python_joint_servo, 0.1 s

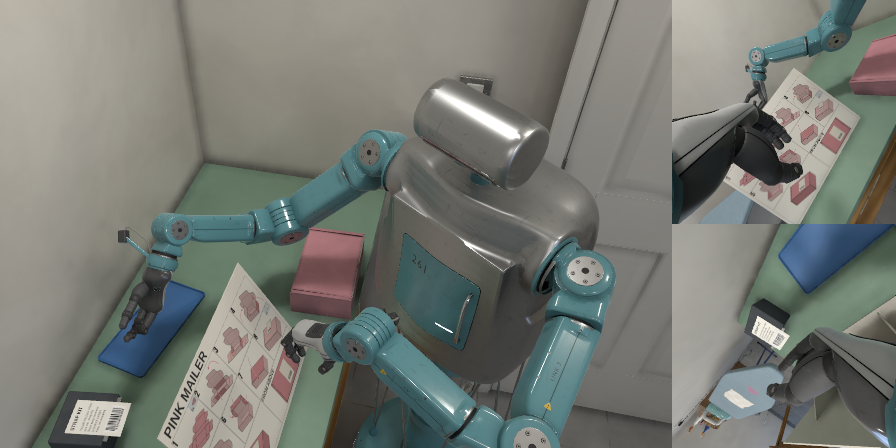R joints 33 30 5 84 58 -73 143, 628 -354 1068, 85 52 0, 0 0 -100, 14, tips 15 26 125, 15 67 125, 6 44 75. L joints 75 24 -67 109 74 -67 4, 412 -38 1107, 3 -9 -100, -25 96 -9, 35, tips 15 -22 124, 21 -72 125, 4 -72 125. Torso joints 387. Base. Camera 834 494 2085, -49 -54 -68, -75 66 1
right.servo_j([0.578, 0.527, 0.082, 1.466, 1.017, -1.276, 2.503])
right.gripper.move(0.014)
right.move_thumb(0.015, 0.026, 0.125)
right.move_index(0.015, 0.067, 0.125)
right.move_middle(0.006, 0.044, 0.075)
left.servo_j([1.304, 0.415, -1.161, 1.904, 1.297, -1.178, 0.075])
left.gripper.move(0.035)
left.move_thumb(0.015, -0.022, 0.124)
left.move_index(0.021, -0.072, 0.125)
left.move_middle(0.004, -0.072, 0.125)
torso.move(0.387)
base.move(0.000, 0.000, 0.000)

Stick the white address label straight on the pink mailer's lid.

right.servo_j([0.573, 0.509, 0.116, 1.494, 0.999, -1.299, 2.498])
right.move_thumb(0.015, 0.026, 0.124)
left.servo_j([1.285, 0.409, -1.132, 1.928, 1.269, -1.208, 0.084])
torso.move(0.362)
